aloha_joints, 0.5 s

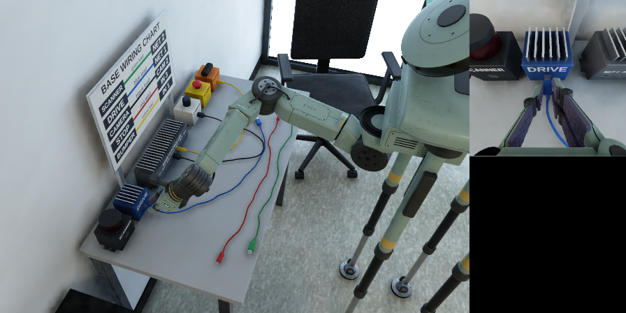R joints 12 102 -98 94 -118 77 88, 828 303 50, 63 0 -78, 0 -100 0, 16. Torso joints 599. Base. Camera 350 918 1093, 22 -63 -74, -95 -32 0
[0.216, 1.783, -1.712, 1.648, -2.060, 1.349, 1.539, 0.13, 0.599, 0.000, 0.000, 0.000]

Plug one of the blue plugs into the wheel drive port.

[0.213, 1.780, -1.713, 1.630, -2.061, 1.342, 1.527, 0.00, 0.599, 0.000, 0.000, 0.000]
